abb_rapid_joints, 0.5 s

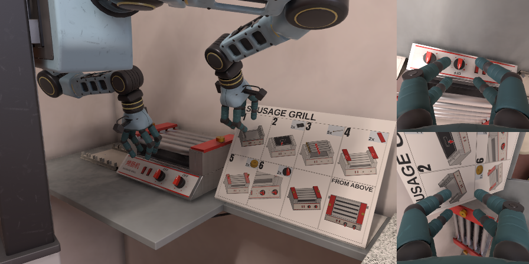R joints 85 42 -110 124 39 -60 -95, 453 -64 241, 51 23 -83, -82 -17 -55, 33, tips 19 -24 131, 19 25 131, -19 25 131, -19 -25 131. L joints 2 44 -60 138 9 -98 6, 252 145 138, 21 8 -97, -46 89 -2, 36, tips 19 26 131, 19 -26 131, -19 -26 131, -19 26 131. Torso joints 903. Base. Camera -187 -763 445, 56 79 -24, 82 -58 -1
T_ROB_R: MoveAbsJ [84.7,42.2,-109.9,124.4,38.6,-60.0,-94.6], vmax, fine, tool0;
T_ROB_R: g_MoveTo 33.1;
T_ROB_R: Set_thumb [18.5,-24.5,131.0];
T_ROB_R: Set_index [18.6,24.8,130.6];
T_ROB_R: Set_middle [-18.6,24.9,130.7];
T_ROB_R: Set_ring [-18.6,-25.2,130.7];
T_ROB_L: MoveAbsJ [2.2,44.4,-60.5,137.7,8.9,-97.8,6.4], vmax, fine, tool0;
T_ROB_L: g_MoveTo 35.5;
T_ROB_L: Set_thumb [18.5,26.0,131.3];
T_ROB_L: Set_index [18.6,-25.8,131.4];
T_ROB_L: Set_middle [-18.6,-25.6,130.9];
T_ROB_L: Set_ring [-18.6,25.6,131.1];
Set_torso [902.6];
Set_base [0.0,0.0,0.0];

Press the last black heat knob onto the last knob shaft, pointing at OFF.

T_ROB_R: MoveAbsJ [84.7,42.1,-109.9,124.3,38.6,-60.1,-94.6], vmax, fine, tool0;
T_ROB_R: Set_thumb [18.5,-24.6,130.6];
T_ROB_R: Set_index [18.6,25.2,130.6];
T_ROB_R: Set_middle [-18.6,24.8,130.7];
T_ROB_R: Set_ring [-18.6,-25.8,130.5];
T_ROB_L: MoveAbsJ [-0.6,43.0,-55.9,143.7,8.0,-104.4,17.3], vmax, fine, tool0;
T_ROB_L: g_MoveTo 35.6;
T_ROB_L: Set_thumb [18.5,25.3,131.4];
T_ROB_L: Set_index [18.6,-25.1,131.4];
T_ROB_L: Set_middle [-18.6,-25.7,130.9];
T_ROB_L: Set_ring [-18.6,25.1,131.7];
